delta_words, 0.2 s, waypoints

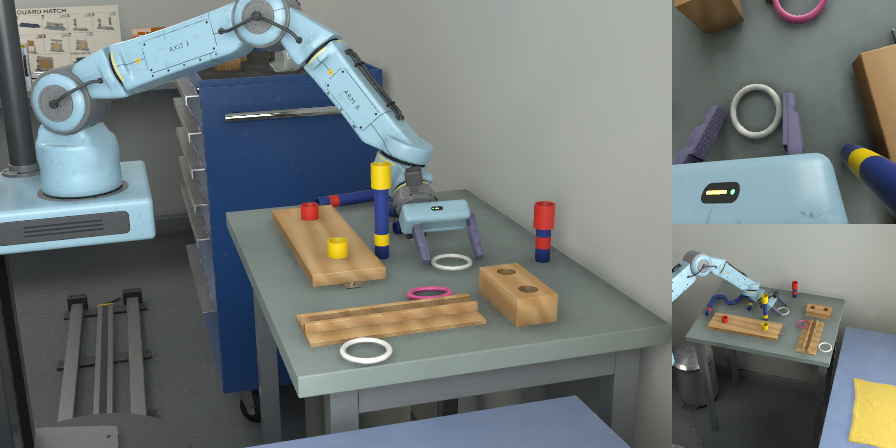R 127 444 1223, 14 61 -78, -98 0 -17, 72. Base. Camera 461, -1 30 95, 100 3 0

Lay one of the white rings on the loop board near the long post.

R right 3 down 2 away 1 tipaway 0 close 14 B500500500
